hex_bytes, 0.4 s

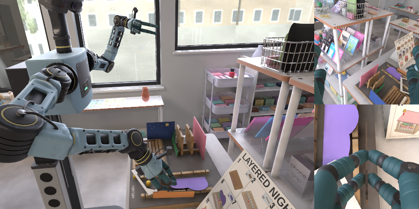R 30 532 538, 57 82 4, 6 0 -100, 0, tips 19 -4 131, 19 9 131, -19 7 132, -19 -8 132. L -53 52 1158, 74 19 -64, -64 -10 -76, 112, tips 19 66 131, 19 -66 131, -19 -66 131, -19 66 131. Base. Camera 637, -1 39 92, 100 2 0

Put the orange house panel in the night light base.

8687C474D84480B7A0FFF800800800800800800800800800800800800800800800800800800000800800800800800800800800800800800800800800800
